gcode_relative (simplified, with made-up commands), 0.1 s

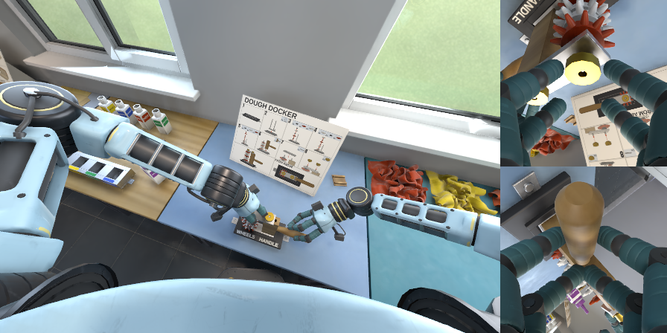R 288 -134 100, -27 78 -57, -74 21 64, 20, tips 18 -20 131, 19 16 131, -19 6 130, -19 -5 131. L 330 6 187, 20 -29 -94, 83 56 0, 30, tips 19 23 131, 19 -23 131, -19 -23 131, -19 24 131. Base. Camera 125 4 705, 56 4 -83, 6 -100 0

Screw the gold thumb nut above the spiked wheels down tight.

T1 G91 G1 X0.0 Y0.0 Z0.0 A0.0 B0.0 C0.0 S5.0
T2 G91 G1 X0.0 Y0.0 Z0.0 A0.2 B-0.3 C0.3 S22.5
T2 M100 (thumb) 0.0 -2.8 0.0
T2 M100 (index) 0.0 3.1 0.0
T2 M100 (middle) 0.0 2.4 0.0
T2 M100 (ring) 0.0 -2.4 0.0
